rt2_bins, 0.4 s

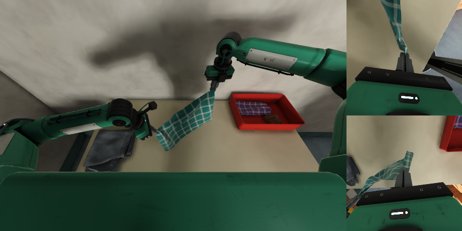R 585 -203 406, 1 0 -100, 12 -99 0, 2. L 386 87 317, 12 -41 -90, -95 -30 1, 2. Base. Head 0 54. Camera 128 0 816, 58 0 -82, 0 -100 0

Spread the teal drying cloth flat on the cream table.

0 123 120 118 130 131 74 251 132 137 136 141 131 126 248 128 128 128 128 128
